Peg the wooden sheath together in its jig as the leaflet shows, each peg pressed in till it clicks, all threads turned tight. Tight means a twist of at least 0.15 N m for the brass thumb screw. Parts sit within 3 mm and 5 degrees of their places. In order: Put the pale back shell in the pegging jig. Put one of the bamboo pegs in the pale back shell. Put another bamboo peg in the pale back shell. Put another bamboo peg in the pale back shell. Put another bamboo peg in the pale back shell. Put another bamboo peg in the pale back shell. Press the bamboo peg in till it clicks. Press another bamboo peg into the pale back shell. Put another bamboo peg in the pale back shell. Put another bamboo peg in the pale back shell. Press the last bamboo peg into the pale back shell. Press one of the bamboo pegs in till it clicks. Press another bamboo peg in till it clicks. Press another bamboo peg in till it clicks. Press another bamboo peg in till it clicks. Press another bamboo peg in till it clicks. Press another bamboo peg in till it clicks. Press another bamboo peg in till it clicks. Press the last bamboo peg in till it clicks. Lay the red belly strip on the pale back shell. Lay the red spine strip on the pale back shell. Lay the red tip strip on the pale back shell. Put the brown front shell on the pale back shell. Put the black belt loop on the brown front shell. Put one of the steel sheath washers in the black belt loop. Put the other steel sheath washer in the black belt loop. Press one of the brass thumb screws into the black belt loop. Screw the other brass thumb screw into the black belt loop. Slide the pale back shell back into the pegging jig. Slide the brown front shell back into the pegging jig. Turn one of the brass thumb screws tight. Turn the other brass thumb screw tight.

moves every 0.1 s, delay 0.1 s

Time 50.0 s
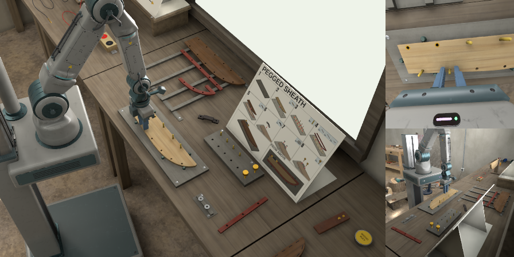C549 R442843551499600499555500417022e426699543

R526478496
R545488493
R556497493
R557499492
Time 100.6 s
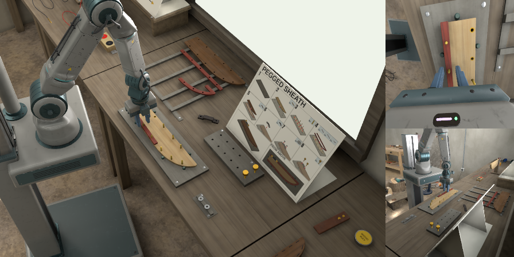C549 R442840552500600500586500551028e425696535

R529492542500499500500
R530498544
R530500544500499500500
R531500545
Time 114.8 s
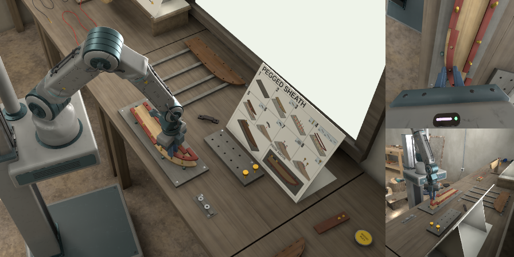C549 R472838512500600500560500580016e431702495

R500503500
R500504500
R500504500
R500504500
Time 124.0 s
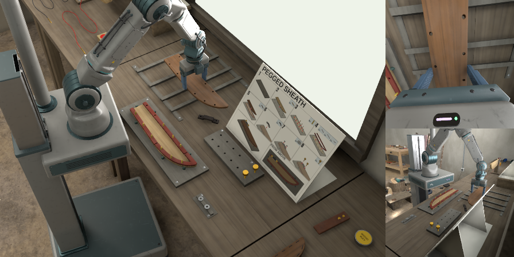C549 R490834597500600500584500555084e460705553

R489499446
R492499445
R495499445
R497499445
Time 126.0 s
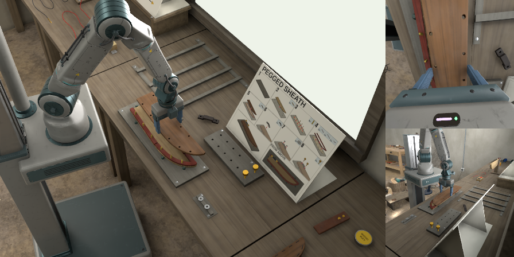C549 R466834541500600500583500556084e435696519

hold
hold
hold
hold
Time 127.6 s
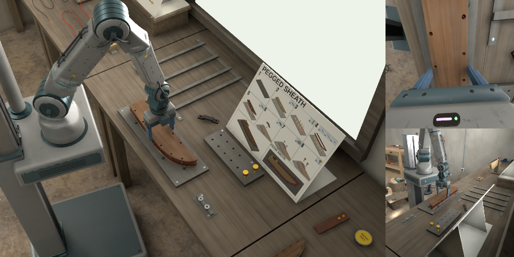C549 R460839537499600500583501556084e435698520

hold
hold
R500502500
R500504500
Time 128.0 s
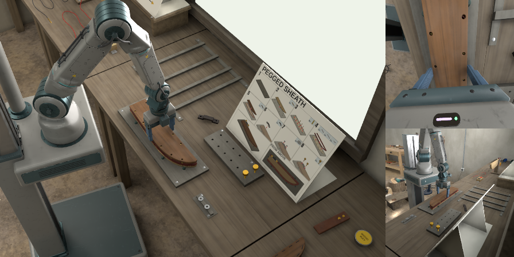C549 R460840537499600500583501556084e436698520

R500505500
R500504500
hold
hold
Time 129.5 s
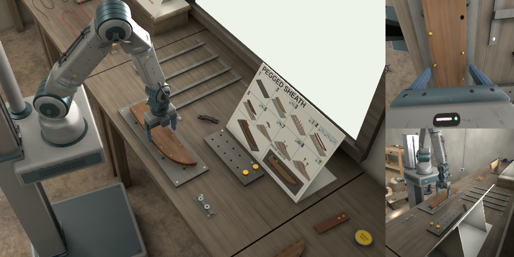C549 R460839538499600500583501556096e435698520

R537493522500485500481
R543498525500484501500
R544499526500484500488
R545500526500483500500
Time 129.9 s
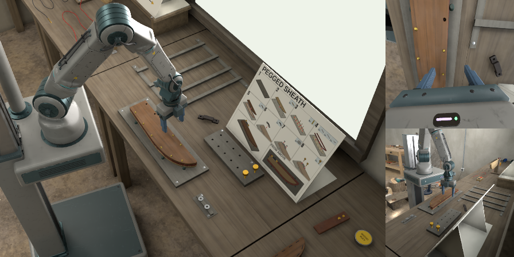C549 R473835545500600500572500569072e438701518

R545500526500483500488
R545501526500484499500
R543501526501484499488
R542503525501483499500
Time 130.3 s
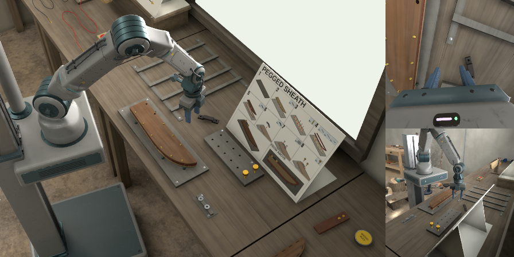C549 R492835556500600499554501584048e448710518

R534508518500487500500
R519514511500493500500
R507513505
R502507501
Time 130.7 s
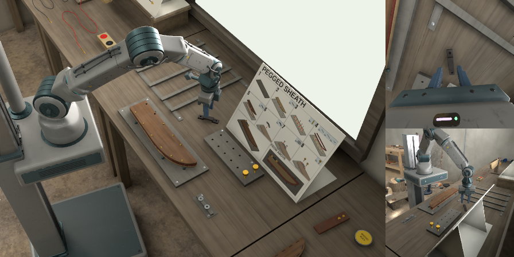C549 R505839564499600500537501593036e457721521

hold
hold
hold
R498508500
R497516500499499500500
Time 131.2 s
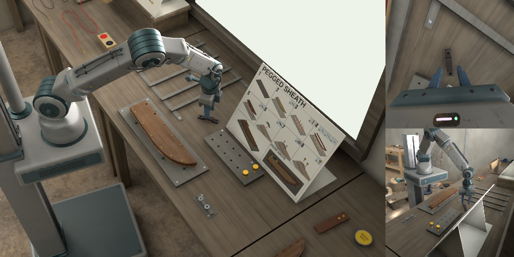C549 R506840565500600500537500593036e457723521

R497519500
R499516501
R499510500
R500505500
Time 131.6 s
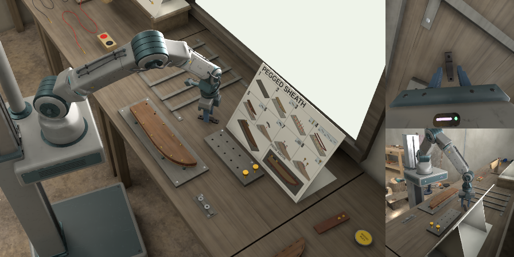C549 R505847565500600499536501593036e459726523

hold
hold
R500500500500500499464
hold
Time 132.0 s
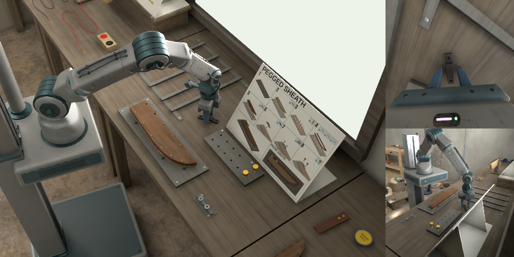C549 R505848565500600499536501593036e460727523

hold
hold
R500497499
R500486500
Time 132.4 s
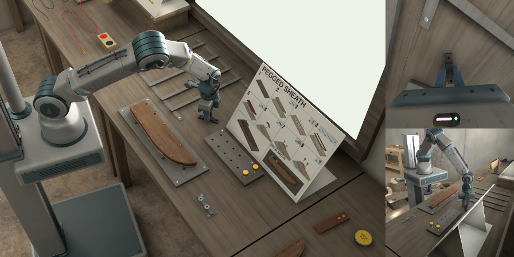C549 R505848565501600499536501593017e460727524

R498473500
R490464501500503501500
R480463503500506501500
R464476507500511500500
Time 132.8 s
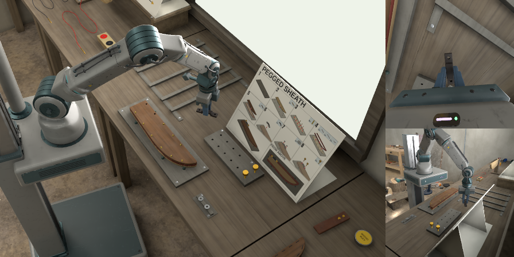C549 R503837565500600499539501592017e456720522

R451491508500516500500
R444499509500518500500
R443500510500518501500
R443500510500518501500
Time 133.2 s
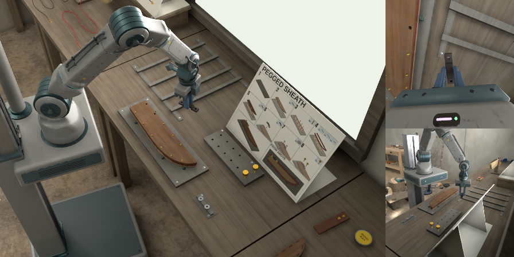C549 R483833568501600499558500581017e445708526

R443500510500518501500
R444500509500518500500
R447501508500517500500
R461506506500513500500
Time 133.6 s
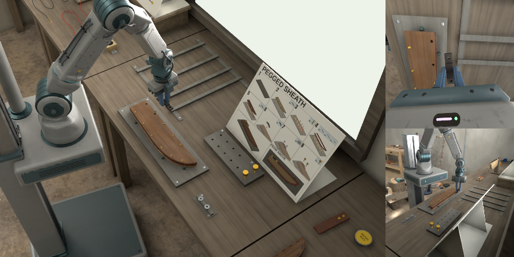C549 R459833572501600499577500564017e434699535

R477510504500508501500
R490508502
hold
hold
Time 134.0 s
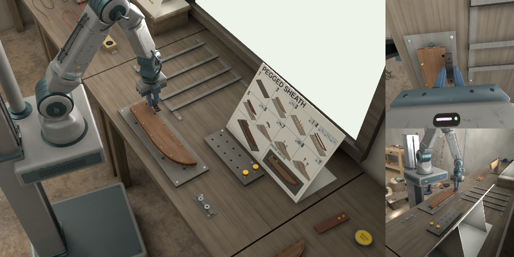C549 R450836573500600499583501555017e430697542

hold
R497503498
R493505495
R493505495
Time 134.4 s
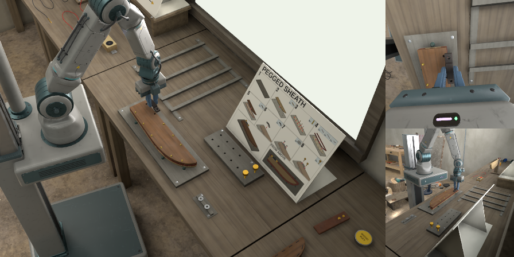C549 R449837573500600500583501556017e430697542

R495504496500500499500
R497504498
R498504499
R500504499
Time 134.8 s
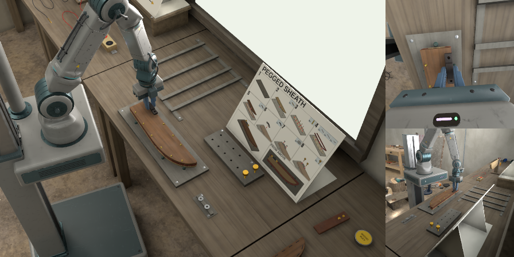C549 R448838571501600500583500556017e430698544

R500503500
hold
R500501500
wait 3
R499500500
hold
R500501500500500500513
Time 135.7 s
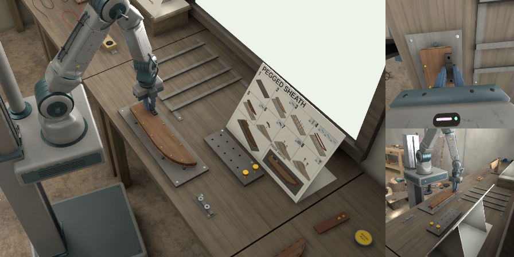C549 R447839571501600500583500556017e430698545

hold
hold
hold
R500498499
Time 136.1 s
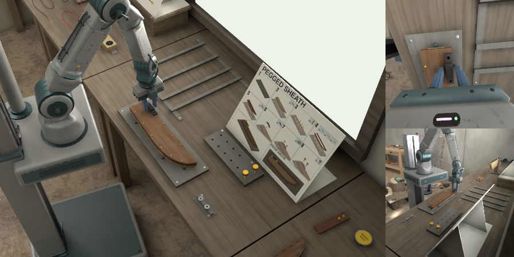C549 R447839571500600500583500556030e430698545

R503492493
R507486485
R514489470
R521496456
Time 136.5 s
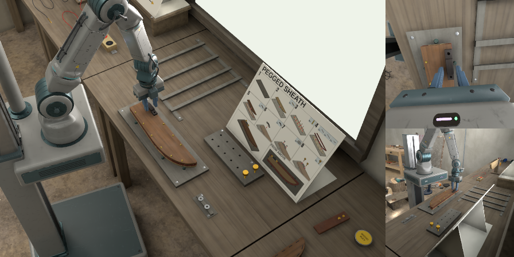C549 R449836569501600500583500556030e429696541

R526500448
R526500446
R525500447
R525500448
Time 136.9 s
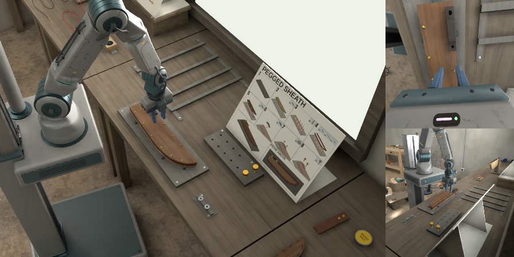C549 R458835549500600500583500556030e432696525

R526500447
R526499447
R525500448
R525500448
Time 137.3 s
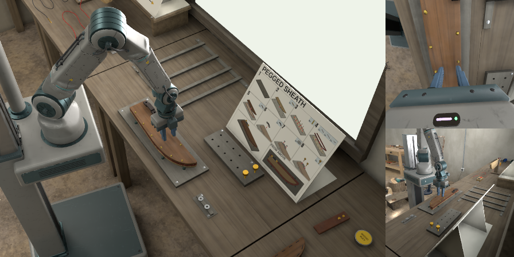C549 R469835527500600500583500556030e434698508

R525500448
R526499447
R525500447
R525500448
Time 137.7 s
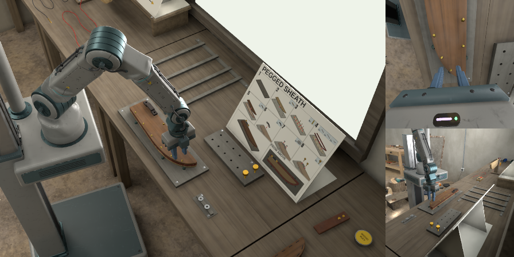C549 R480835506500600500583500556030e434702493

R525500448
R525500448
R525503449
R523508453
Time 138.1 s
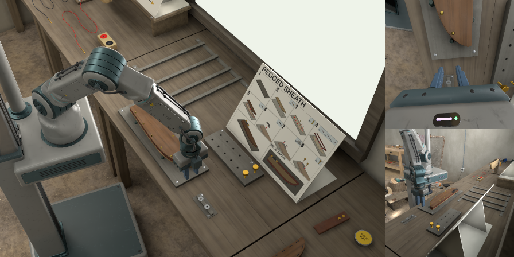C549 R490835484500600500583500556030e434709480

R515515469
R507519486
R502514497
hold
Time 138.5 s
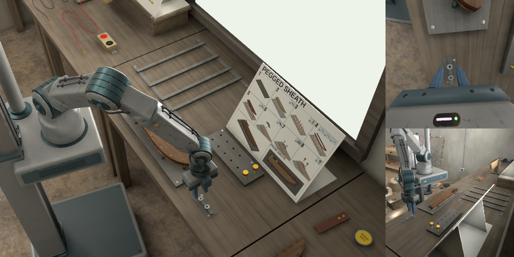C549 R497841470500600500583500556030e437718472

hold
R500500500
R500501500
R499505501500500501500
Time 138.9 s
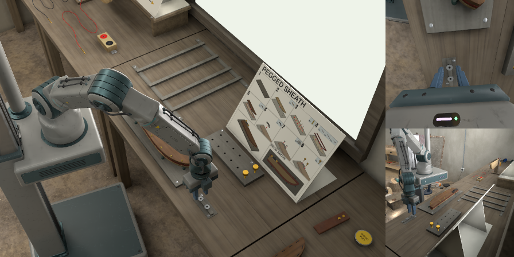C549 R497842470500600500583500556030e437718472

R498509502
R499511502
R500510501
R500507500
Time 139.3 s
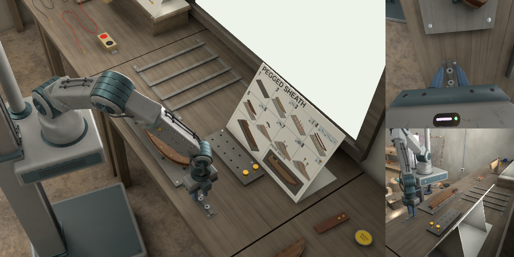C549 R497846471499600500583501556030e439720472

hold
hold
R500500500500501500470
hold
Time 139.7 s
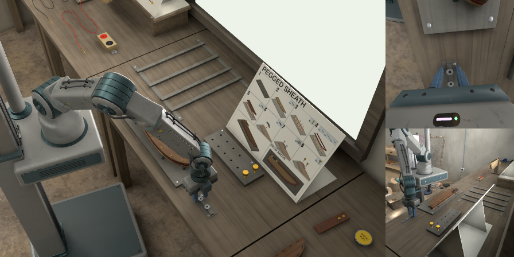C549 R497847471499600500583501556029e440721471

R500500500500500500500
hold
R500498500
R500486500
R498474503
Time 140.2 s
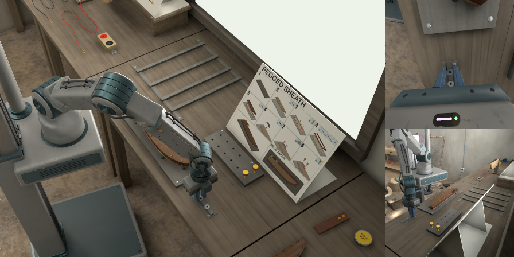C549 R497847471499600500583501555017e440721472

R492469516
R484474532
R479484544
R476494550
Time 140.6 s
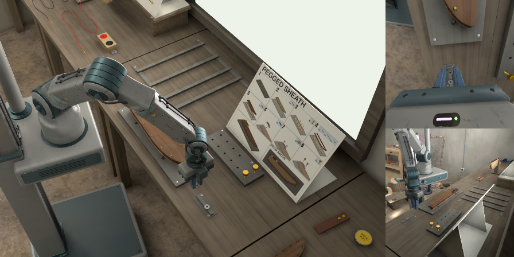C549 R492835479500600500583500555017e434712476

R475500552
R474501552
R474500552
R474500552
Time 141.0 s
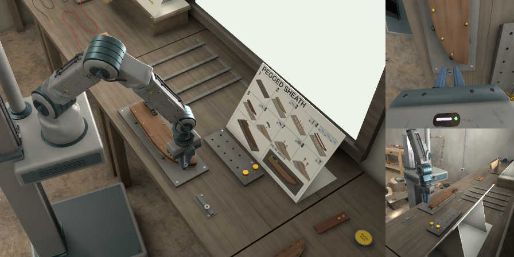C549 R482835500500600499583501555017e433704488

R475500552
R475500552
R474500552
R474500552
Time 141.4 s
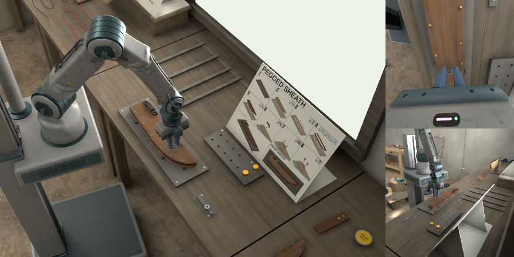C549 R471835522500600499583500555017e433699503

R474500552
R474500552
R474500552
R475500552
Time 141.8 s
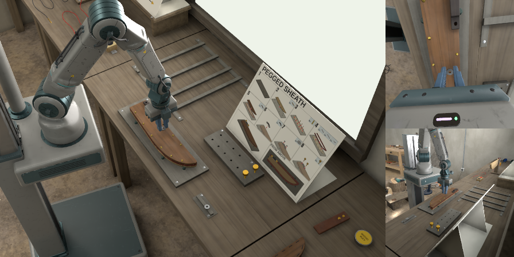C549 R460835543500600499583500555017e432696519

R474500552
R475500552
R475500552
R476500549
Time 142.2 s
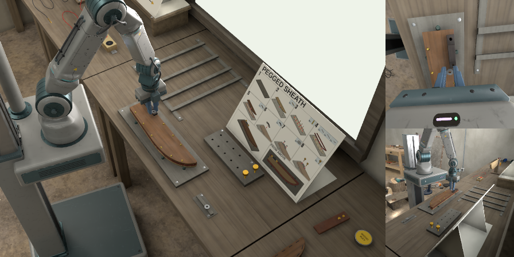C549 R450835565500600499583501555017e429695535

R481502538
R487504525
R494503512
hold
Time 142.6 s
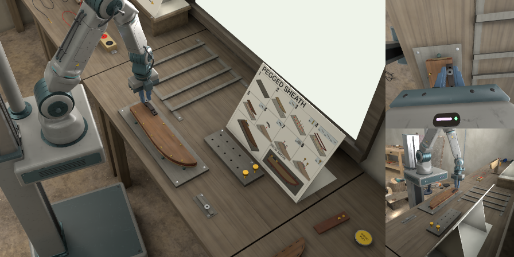C549 R442836579500600499583501555017e427696546

R500500500
hold
hold
R500502499500499499500
R500504499
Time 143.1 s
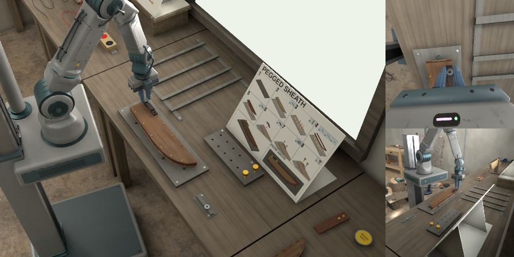C549 R442836579500600500583501555017e427697547

R499505500
R500505500
R500504499
R500502500500500500511
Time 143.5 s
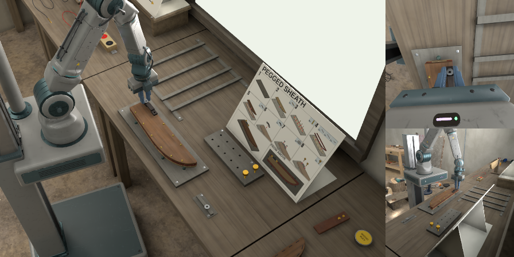C549 R442838579500600500583500556017e427698549

R500501500
hold
hold
R501498499
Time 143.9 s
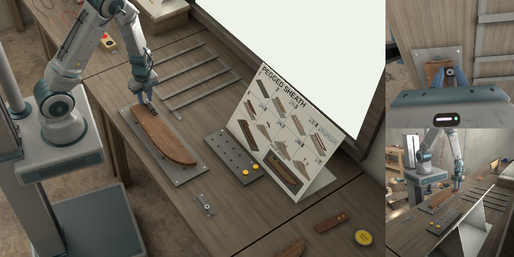C549 R442839579500600500583500556028e427698549

R503493493
R508489484
R515491468
R522497456
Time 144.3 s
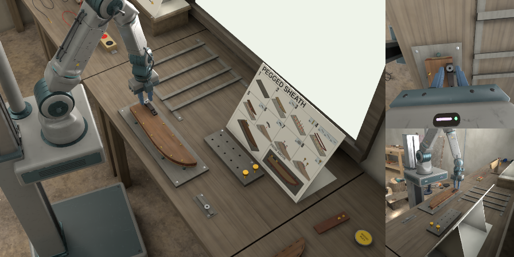C549 R444836576501600500583500556028e427696546

R526500450
R526500449
R525500449
R526500449
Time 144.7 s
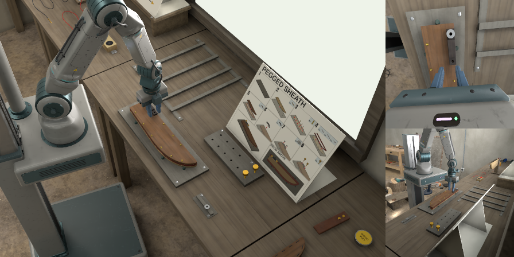C549 R454835557500600500583500556028e431695531

R526500449
R526500449
R525500449
R526499449
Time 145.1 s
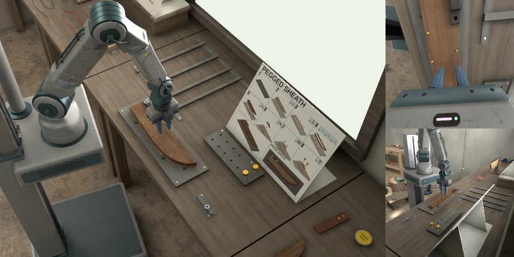C549 R464835536500600500583500556028e433697514

R526499449
R526500449
R526501449
R526500449499500500503
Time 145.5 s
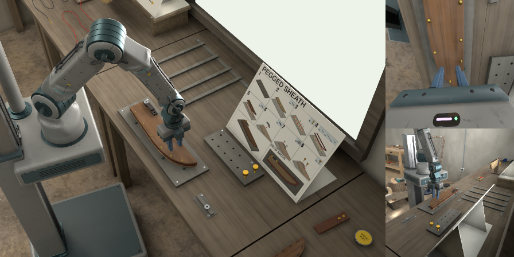C549 R475835515500600500583500556028e434700499

R526499450
R525499450500501500500
R526500449
R526500449
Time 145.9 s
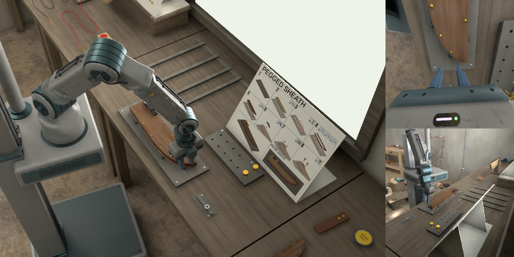C549 R486835494500600500583500556031e434706485

R526500450
R525501450
R524506452
R521512457
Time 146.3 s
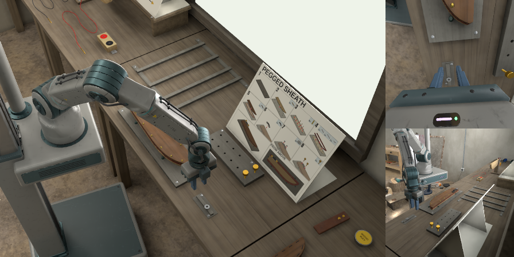C549 R497835473500600500583500555031e435714474

R514518473
R506520488
R502514498
hold
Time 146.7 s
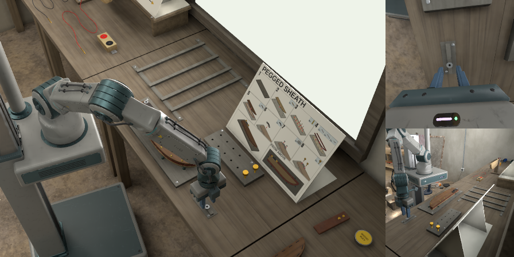C549 R503842461500600500583500555031e438724467

hold
hold
hold
R500504501
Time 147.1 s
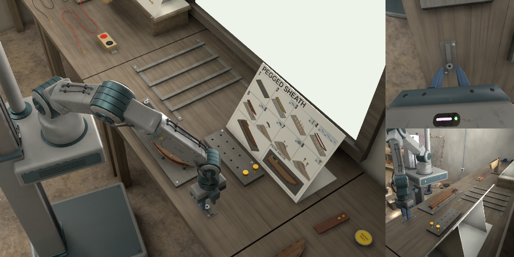C549 R503843461500600500583500555031e439725467

R499507501
R499509500
R500508500
R500506500
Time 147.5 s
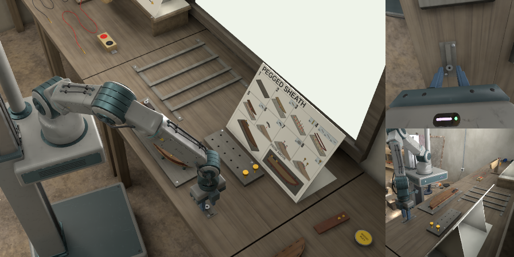C549 R503846461500600500583500555031e440726467

hold
hold
R500500500500500500469
hold
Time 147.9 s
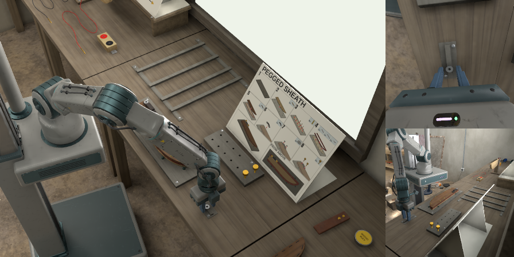C549 R503847461500600500583500555031e440727467

hold
hold
R500498500
R500487500
R498475502
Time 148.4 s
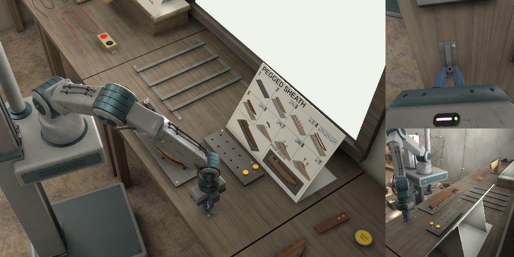C549 R503847461500600500583500555017e440727467

R493470514
R487472528
R481483540
R477494547
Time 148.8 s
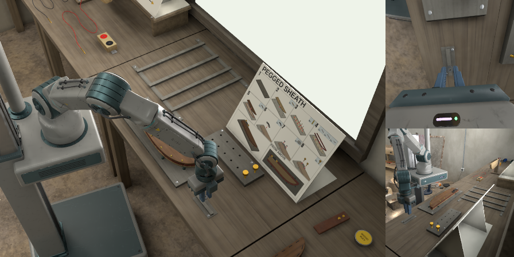C549 R500836466500600500583500555017e436718471

R476500550
R476500550
R476500550
R476500550
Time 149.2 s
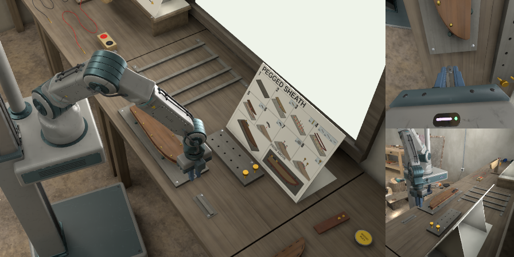C549 R491835486500600500583500555017e434708481

R476500550
R476500549
R476500549
R476500550
